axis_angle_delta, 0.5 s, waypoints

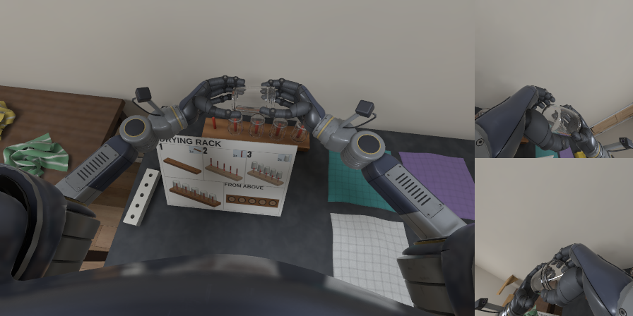R 443 -27 409, 0 100 -2, 100 0 0, 54, tips 16 12 125, 21 80 126, 3 81 126, -13 75 122, -28 90 109. L 440 40 406, 0 -100 0, -100 0 1, 78, tips 15 0 124, 21 -93 126, 4 -93 126, -13 -94 122, -28 -95 107. Base. Head 6 64. Camera 94 6 800, 43 4 -90, 10 -99 0

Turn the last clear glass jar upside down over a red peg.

right position: 0.0 0.0 0.0; rotation: 0.89 -0.44 0.12 0.1; gripper: 3.9; thumb: -0.1 2.1 -0.3; index: -0.1 -1.1 -0.1; middle: 0.1 -0.7 -0.1; ring: 0.0 -0.3 0.0; little: 0.0 0.0 0.0
left position: -0.1 -0.7 0.0; rotation: 0.44 0.18 0.88 0.1; gripper: 7.2; thumb: 0.0 -0.5 0.0; index: 0.0 0.3 0.0; middle: 0.0 0.4 0.0; ring: 0.0 0.4 0.0; little: 0.0 0.4 0.1
base: 0.0 0.0 0.0
head: 0.0 -0.1
